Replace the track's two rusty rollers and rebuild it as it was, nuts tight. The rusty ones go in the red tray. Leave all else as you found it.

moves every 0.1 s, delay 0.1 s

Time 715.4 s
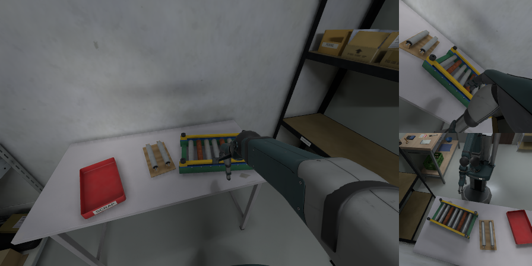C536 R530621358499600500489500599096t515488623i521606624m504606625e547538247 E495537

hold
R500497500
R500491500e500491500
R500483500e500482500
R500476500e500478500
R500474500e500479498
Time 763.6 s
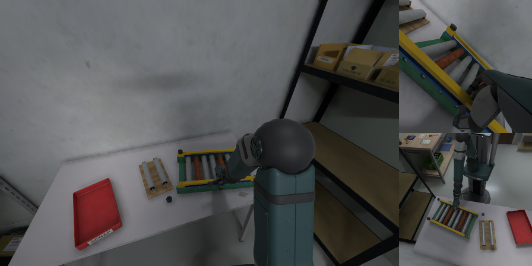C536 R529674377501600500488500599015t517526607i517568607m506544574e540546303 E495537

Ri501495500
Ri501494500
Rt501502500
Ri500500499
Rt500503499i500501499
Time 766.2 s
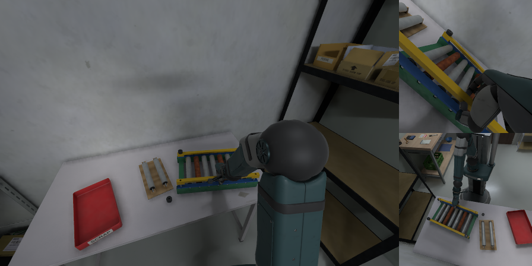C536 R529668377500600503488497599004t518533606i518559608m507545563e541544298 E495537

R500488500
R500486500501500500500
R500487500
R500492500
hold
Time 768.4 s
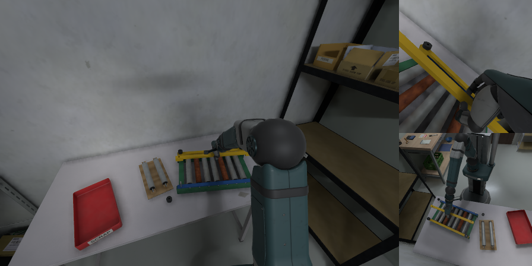C536 R524655408500600502488498599004t518533606i518559608m507545563e539550309 E495537

R493499552
R493500552
R494502552501501501500
R494507548
R495515541
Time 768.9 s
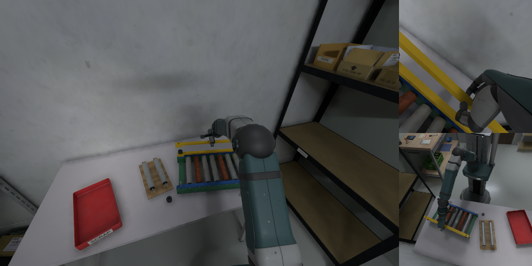C536 R520656435500600502488498599004t518533606i518559608m507545563e537566327 E495537

R496526531
R497536521
R499543511
R500545504
R500540500
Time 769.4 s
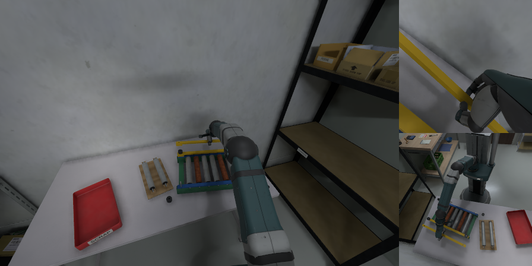C536 R518671450499600502489498599004t518533606i518559608m507545563e536585339 E495537

R500533499
R500524499
R500518500
R500512500
R500509500
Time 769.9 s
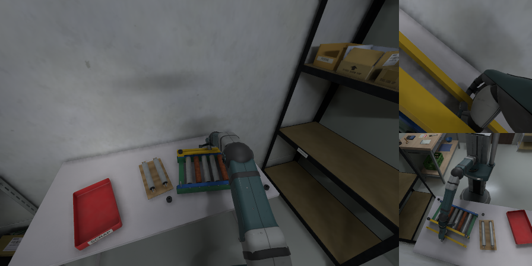C536 R518687450499600503489497599004t518533606i518559608m507545563e535594343 E495537

R500505500
Rt501514493i503485491
R500503499t500505498i501494498
Rt500499500i500501500
Rt500496502i499502500
Rt500494501i499504499
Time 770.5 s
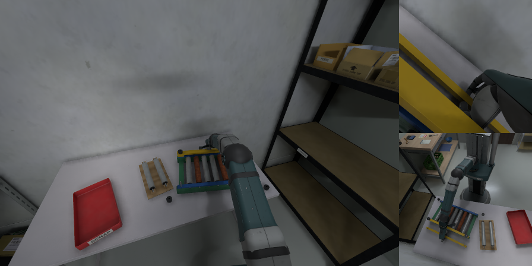C536 R518689450499600504489496599005t518533606i518561608m507545563e535595344 E495537

Rt500491501i499508499m500499505
Rt499494500m500498507
Rt500499499i500503500m500499507
Rm500500506
hold
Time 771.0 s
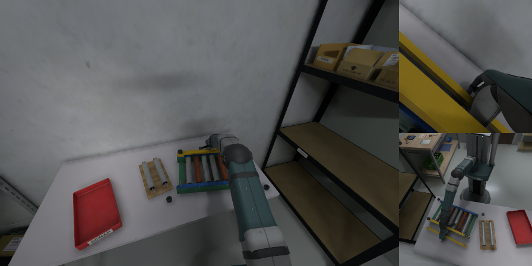C536 R518690450499600503489497599017t517524607i517569607m507543570e535595343 E495537

Rt500501500m500501503
hold
Rm499500502
hold
hold
